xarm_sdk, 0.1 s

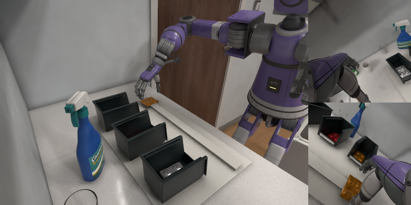R 418 -390 71, 0 0 -100, 100 -2 0, 88, tips 15 -5 124, 21 99 125, 4 98 125, -13 99 121. L 543 183 363, 0 0 -100, -100 0 0, 96, tips 15 12 123, 21 -106 124, 4 -106 125, -13 -107 122. Base. Camera 926 232 492, -56 -65 -51, -76 65 0
right.set_servo_cartesian([417.6, -389.9, 71.2, 179.8, 0.1, 88.6])
right.set_gripper_position(783)
right.move_thumb(14.8, -5.1, 124.2)
right.move_index(21.2, 98.7, 125.2)
right.move_middle(4.3, 98.1, 125.2)
right.move_ring(-12.7, 99.0, 121.5)
left.set_servo_cartesian([542.8, 183.5, 363.4, -179.9, -0.2, -90.1])
left.set_gripper_position(850)
left.move_thumb(15.1, 12.0, 123.1)
left.move_index(21.1, -105.7, 124.2)
left.move_middle(4.0, -106.2, 125.3)
left.move_ring(-12.5, -106.9, 121.5)
base.move(0.0, 0.0, 0.0)

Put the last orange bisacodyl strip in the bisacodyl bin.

right.set_servo_cartesian([415.1, -391.2, 66.2, 179.9, 0.1, 88.6])
right.move_thumb(14.8, -5.0, 124.2)
right.move_index(21.1, 98.6, 125.3)
right.move_middle(4.3, 98.3, 125.2)
right.move_ring(-12.6, 99.2, 121.4)
left.set_servo_cartesian([542.9, 183.5, 363.6, -179.9, -0.1, -90.1])
base.move(0.0, -0.2, 0.0)
